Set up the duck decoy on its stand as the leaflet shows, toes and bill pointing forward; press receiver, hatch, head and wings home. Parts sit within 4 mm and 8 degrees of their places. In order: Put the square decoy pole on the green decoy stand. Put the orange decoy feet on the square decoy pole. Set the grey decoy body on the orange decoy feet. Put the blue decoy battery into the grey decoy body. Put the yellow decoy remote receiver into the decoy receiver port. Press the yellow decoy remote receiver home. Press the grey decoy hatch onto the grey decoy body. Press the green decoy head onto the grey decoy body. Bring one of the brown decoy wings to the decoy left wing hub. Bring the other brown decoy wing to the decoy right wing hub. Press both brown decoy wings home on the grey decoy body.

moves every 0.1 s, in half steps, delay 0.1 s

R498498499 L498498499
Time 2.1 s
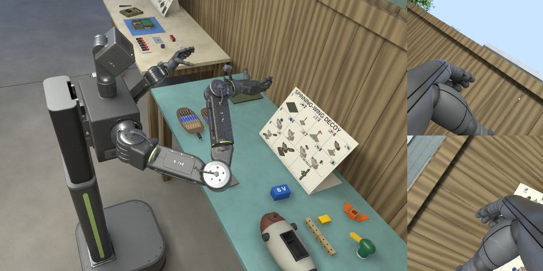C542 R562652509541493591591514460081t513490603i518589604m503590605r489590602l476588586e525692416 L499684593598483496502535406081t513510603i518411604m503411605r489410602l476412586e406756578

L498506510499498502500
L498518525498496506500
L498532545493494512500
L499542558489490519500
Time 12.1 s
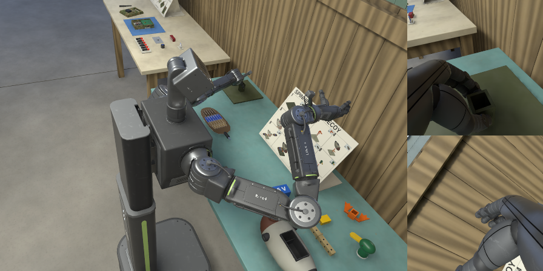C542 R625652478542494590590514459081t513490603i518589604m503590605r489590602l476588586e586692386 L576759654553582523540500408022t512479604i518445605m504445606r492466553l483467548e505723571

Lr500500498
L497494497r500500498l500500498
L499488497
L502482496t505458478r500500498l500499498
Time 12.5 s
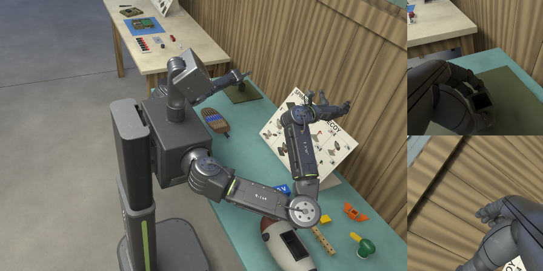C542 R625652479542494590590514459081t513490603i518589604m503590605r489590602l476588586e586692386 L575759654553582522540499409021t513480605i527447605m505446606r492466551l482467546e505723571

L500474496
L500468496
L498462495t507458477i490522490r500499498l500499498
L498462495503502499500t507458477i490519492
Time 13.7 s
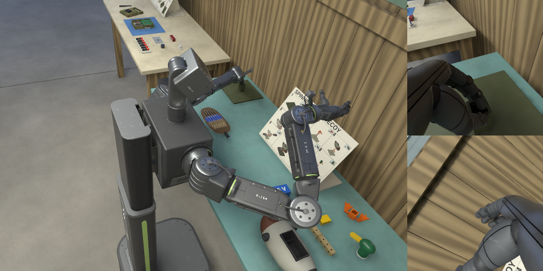C542 R625652478543494590590514459081t513490603i518589604m503590605r489590602l476588586e586692386 L576755654553582522540500408012t509477604i518463599m505443608r492464547l482465543e505723571

L494494499i499501499
L492496499
L492500499
L494502499
L494502499
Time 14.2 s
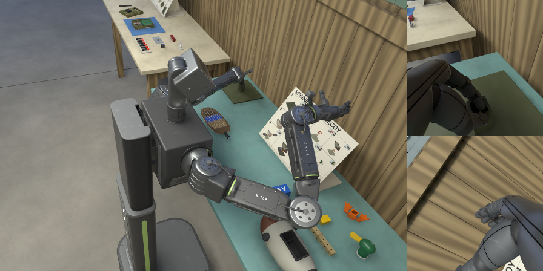C542 R625652478542494590590514459081t513490603i518589604m503590605r489590602l476588586e586692386 L576755654553582523540500408011t510477604i517464598m505443607r492464547l482465543e505723571

hold
hold
L494494499t505470488m499522489
L491488500500500500500t501489497m500508497
Lt500501500i500499500m499500500
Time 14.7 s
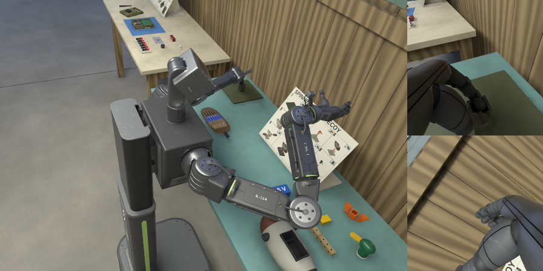C542 R625652478542494590590514459081t513490603i518589604m503590605r489590602l476588586e586692386 L576755654553582523540500408012t510478604i517464598m508443607r492464547l482465543e505723571

Li500498500m497498500
L493494497t501500500i500497501m499497500
Lt500502500i500497501m500497500
Lt500505500i500492503m500495500r500501501l500500501
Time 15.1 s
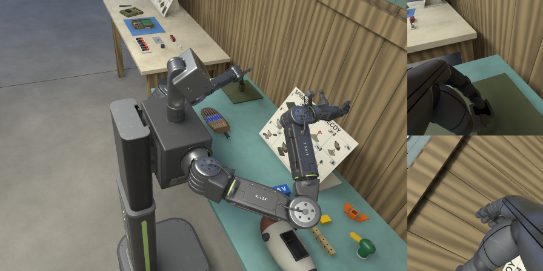C542 R625652478542493590590514459081t513490603i518589604m503590605r489590602l476588586e586692386 L575753654553582523540500408016t510479604i517462598m506441607r492464547l482465543e504723571

L497500497t501508500i501481505m500493498
L490488493t502512500i502474506m500489498r500500504l500502504
L482474492i502477504r500501504l500501503
L474462489i502486502r500501506l501501505
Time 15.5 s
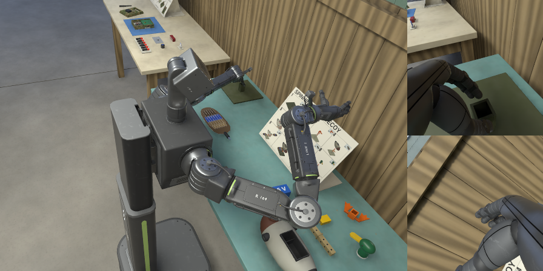C542 R625652478542494590590514459081t513490603i518589604m503590605r489590602l476588586e586692386 L574752653553582523540500408044t512490604i518437605m506430606r492465550l482467546e502724572

L473460486i501493500e468504514
L477464488i501497500m500500499r500500504l501501503
L481472489m500501500r500500502l500500501
L487480494l500500501
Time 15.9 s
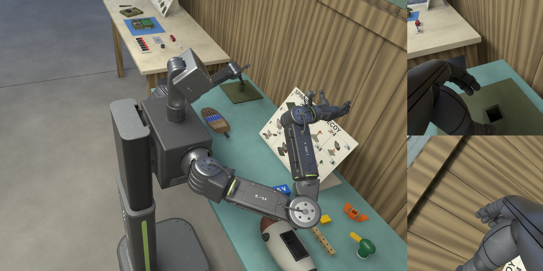C542 R625652478542494590590514459081t513490603i518589604m503590605r489590602l476588586e586692386 L570745652553582523540500408050t512493604i520430605m506429605r492466555l482467549e496725574

hold
hold
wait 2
R497488497e501492503 L497488497e503488499
R497472497e501474503 L497472497e503472499
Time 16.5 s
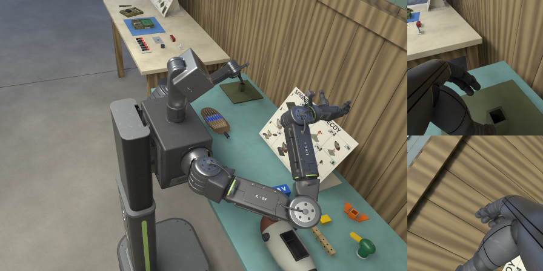C542 R625652478542494590590514459081t513490603i518589604m503590605r489590602l476588586e586691386 L569744651553582523540500408050t512493604i520430605m506430605r492466555l482467550e496724574

R497454497e501456503 L499452497e504454500
R496442498e501446503 L498440499e504446500
R499438497e502444505 L498438499e506444501
R499444497e501448503 L498444499e504448500
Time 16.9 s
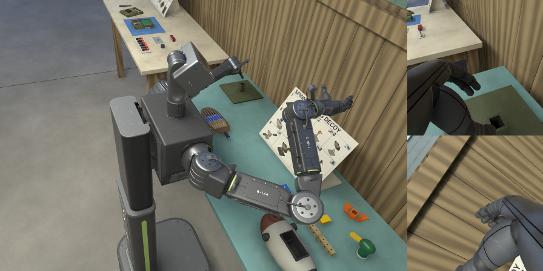C542 R625643478542493590590514459081t513490603i518589604m503590605r489590602l476588586e586682386 L569736651553582523540500408050t512493604i520430605m506430605r492466555l482467550e496716574

R499458497e500458500 L499458497e503454499
Re499474497 L499476497e503468499
Le503486497
hold
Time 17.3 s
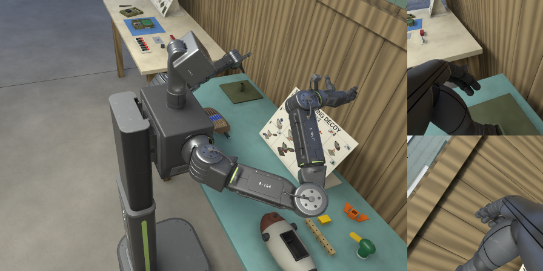C542 R625637478543494590590514459081t513490603i518589604m503590605r489590602l476588586e586677386 L569729651553582523540500408050t512493604i520430605m506430605r492466555l482467550e496709574

hold
hold
hold
hold
Rr500499500
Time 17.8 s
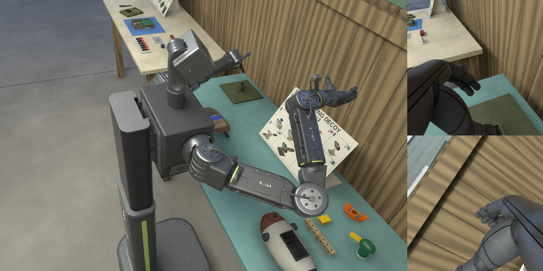C542 R625637478542494590590514459081t513490603i518589604m503590605r489590602l476588586e586677386 L569729651553582523540500408050t512493604i520430605m506430605r492466555l482467550e496710574

Ri501500500m501500500r500483501l501493503
Ri502500500r501456489l503469505
Rm502500500r502447464l506449489
Rr502464455l505454465
Rr501487465l505477460
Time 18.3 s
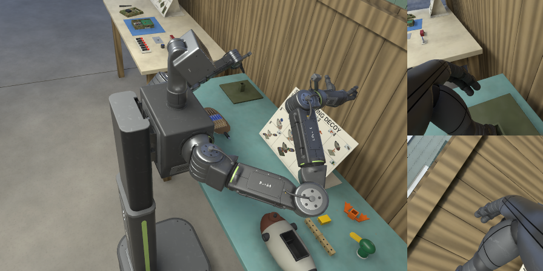C542 R625637478542494590590514459081t513490603i520589604m505590605r491538581l478545585e586677386 L569729651553582523540500408050t512493604i520430605m506430605r492466555l482467550e496710574

Rl501496475
Rl499501491
R499502497t500502501i500495501m500497500
R498518488498500499500t500508501i500489501m500492500r500500499
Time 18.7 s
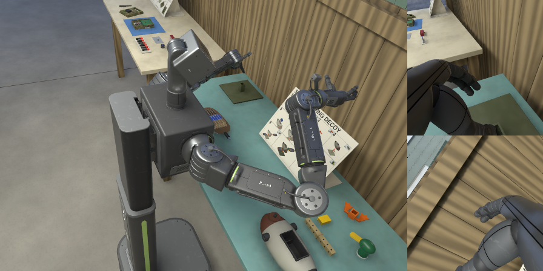C542 R625637478542494590590514459081t513489603i520589604m505590605r491534556l482533551e586677386 L569729651553582523540500408050t512493604i520430605m506430605r492466555l482467550e496710574

R498538480492498499500t500511501i500486501m500488500
R499560467480494500500t500512501i500488500m500488500
R500578459468492499500t500511500i500496500m500489500 L497496497
R499588452454488500500t500505500i500496500m500495500
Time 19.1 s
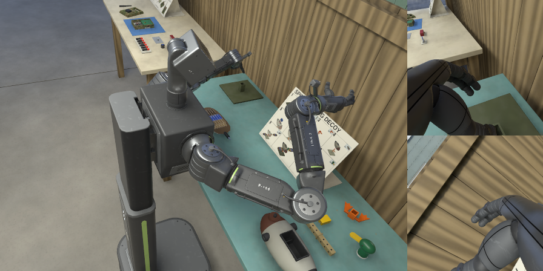C542 R625645475541500591591511460061t513501605i520573606m505577605r491534555l482533550e582680378 L569729651553582523540500408050t512493604i520430605m506430605r492466555l482467550e496710574

R499594452444484499500t500504500i500498500m500496500e454492430
R500598450437484499500t500511500i500494500m500495500r500500499l501500499e453488432
R500600450435484498500t500502500i500499500m500498500r501500500e456486441
R500602450435484498500t500510499i500495499m500495499r500500499
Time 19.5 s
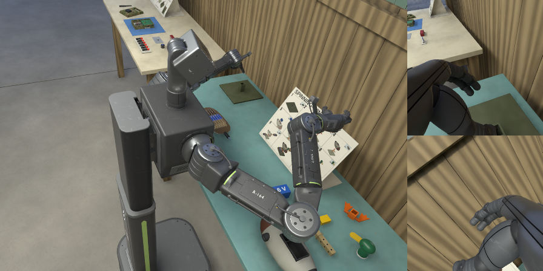C542 R625664466533532589594496466047t513510605i520569606m505570605r491534555l482533550e574678365 L569729651553582523540500408050t512493604i520430605m506430605r492466555l482467550e496710574

R500604450436482501500t500496500i500502500m500502500r500500501
R498606449436482501500m500502500
R498606449437484499500l500500501
R499606452437484499500
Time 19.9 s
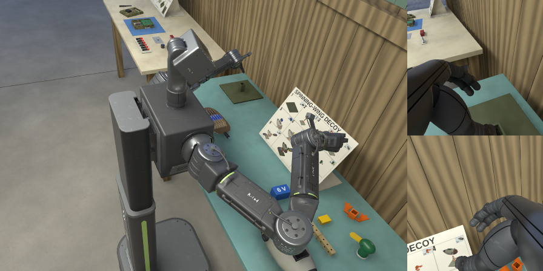C542 R625684457524564573597485481049t513509605i520570606m505571605r492534556l483533550e568678358 L569729651553582523540500408050t512493604i520430605m506430605r492466555l482467550e496709574

R498608454439484500500
R498608454439484500500
R498608454437484499500
R498608454435484498500
